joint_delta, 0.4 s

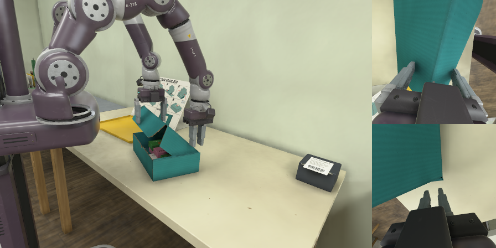R joints -3 28 31 90 0 31 -90, 457 -166 137, 0 0 -100, 100 5 0, 22. L joints -30 19 23 111 -1 27 -59, 352 22 179, -1 1 -100, -100 0 1, 94. Torso joints 741. Base. Camera 64 -799 451, 46 83 -32, 88 -46 5

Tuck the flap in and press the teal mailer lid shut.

R465664433320491583570478 L494510505495503484504500 B500500500
